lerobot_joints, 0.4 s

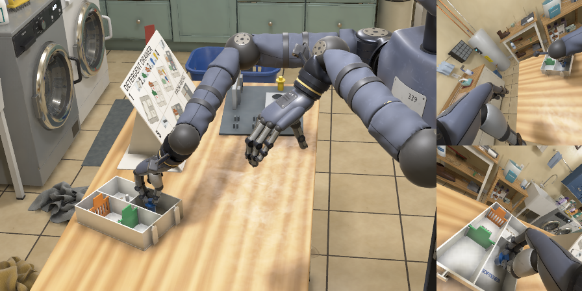R joints 92 27 -114 73 60 -76 108, 672 -245 938, 1 -1 -100, 62 -78 1, 5, tips 15 35 125, 24 56 125, 6 54 125, -10 43 56, -22 42 51. L joints 109 32 -79 118 77 -98 84, 464 66 1203, 0 0 -100, -100 0 0, 96, tips 15 12 123, 21 -106 124, 4 -106 125, -13 -107 122, -28 -104 102. Torso joints 736. Base. Camera 946 1132 1909, -27 -82 -51, -94 34 -4
{"right_j1.pos": 92.2, "right_j2.pos": 27.1, "right_j3.pos": -113.8, "right_j4.pos": 73.1, "right_j5.pos": 60.2, "right_j6.pos": -76.4, "right_j7.pos": 107.6, "right_grip.pos": 5, "right_thumb_x.pos": 14.7, "right_thumb_y.pos": 35.2, "right_thumb_z.pos": 124.7, "right_index_x.pos": 23.6, "right_index_y.pos": 56.5, "right_index_z.pos": 125.3, "right_middle_x.pos": 5.8, "right_middle_y.pos": 54.1, "right_middle_z.pos": 125.4, "right_ring_x.pos": -10.5, "right_ring_y.pos": 43.1, "right_ring_z.pos": 55.8, "right_little_x.pos": -22.0, "right_little_y.pos": 42.1, "right_little_z.pos": 51.1, "left_j1.pos": 108.8, "left_j2.pos": 32.1, "left_j3.pos": -78.8, "left_j4.pos": 118.3, "left_j5.pos": 77.0, "left_j6.pos": -98.3, "left_j7.pos": 83.8, "left_grip.pos": 100, "left_thumb_x.pos": 15.1, "left_thumb_y.pos": 12.0, "left_thumb_z.pos": 123.1, "left_index_x.pos": 21.1, "left_index_y.pos": -105.7, "left_index_z.pos": 124.2, "left_middle_x.pos": 4.0, "left_middle_y.pos": -106.2, "left_middle_z.pos": 125.3, "left_ring_x.pos": -12.5, "left_ring_y.pos": -106.9, "left_ring_z.pos": 121.6, "left_little_x.pos": -28.1, "left_little_y.pos": -104.4, "left_little_z.pos": 102.2, "t1.pos": 736.2, "forward.pos": 0.0, "left.pos": 0.0, "turn_left.pos": 0.0}

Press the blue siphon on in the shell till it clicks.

{"right_j1.pos": 90.6, "right_j2.pos": 26.3, "right_j3.pos": -114.0, "right_j4.pos": 71.0, "right_j5.pos": 59.9, "right_j6.pos": -75.2, "right_j7.pos": 107.2, "right_grip.pos": 0, "right_thumb_x.pos": 15.7, "right_thumb_y.pos": 47.4, "right_thumb_z.pos": 120.5, "right_index_x.pos": 23.1, "right_index_y.pos": 51.2, "right_index_z.pos": 122.9, "right_middle_x.pos": 5.8, "right_middle_y.pos": 48.2, "right_middle_z.pos": 122.2, "right_ring_x.pos": -10.6, "right_ring_y.pos": 43.5, "right_ring_z.pos": 55.6, "right_little_x.pos": -21.5, "right_little_y.pos": 41.6, "right_little_z.pos": 51.7, "left_j1.pos": 108.6, "left_j2.pos": 31.7, "left_j3.pos": -79.0, "left_j4.pos": 117.5, "left_j5.pos": 76.8, "left_j6.pos": -98.1, "left_j7.pos": 83.3, "left_grip.pos": 100, "left_thumb_x.pos": 15.1, "left_thumb_y.pos": 12.0, "left_thumb_z.pos": 123.1, "left_index_x.pos": 21.1, "left_index_y.pos": -105.7, "left_index_z.pos": 124.2, "left_middle_x.pos": 4.0, "left_middle_y.pos": -106.2, "left_middle_z.pos": 125.3, "left_ring_x.pos": -12.5, "left_ring_y.pos": -106.9, "left_ring_z.pos": 121.6, "left_little_x.pos": -28.1, "left_little_y.pos": -104.4, "left_little_z.pos": 102.2, "t1.pos": 735.4, "forward.pos": 0.0, "left.pos": 0.0, "turn_left.pos": 0.0}
